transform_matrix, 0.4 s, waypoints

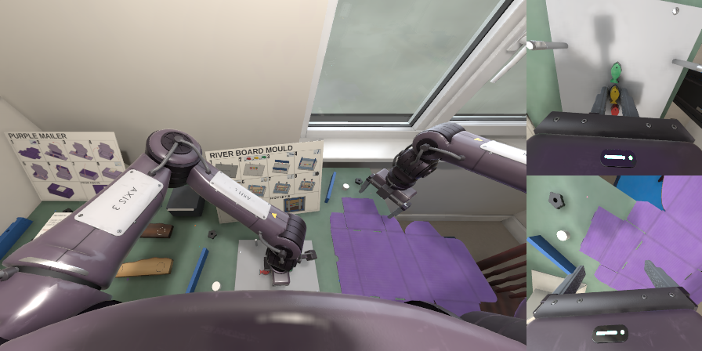R 440 -407 132, 0 0 -100, -85 -53 0, 110. L 242 -49 25, 0 0 -100, -100 -4 0, 24. Base. Head 0 52. Camera 130 -3 688, 61 0 -79, 0 -100 0
right matrix: 0.533 -0.846 -0.001 0.440 -0.846 -0.533 0.000 -0.407 0.000 0.001 -1.000 0.132; gripper: 0.110
left matrix: 0.039 -0.999 -0.002 0.242 -0.999 -0.039 0.002 -0.049 -0.002 0.002 -1.000 0.025; gripper: 0.024
base: 0.000 0.000 0.000
head: 0.001 0.909

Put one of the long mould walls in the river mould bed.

right matrix: 0.533 -0.846 0.000 0.440 -0.846 -0.533 0.000 -0.407 0.000 0.000 -1.000 0.132
left matrix: 0.043 -0.999 -0.003 0.252 -0.999 -0.043 0.003 -0.023 -0.003 0.003 -1.000 0.077; gripper: 0.033
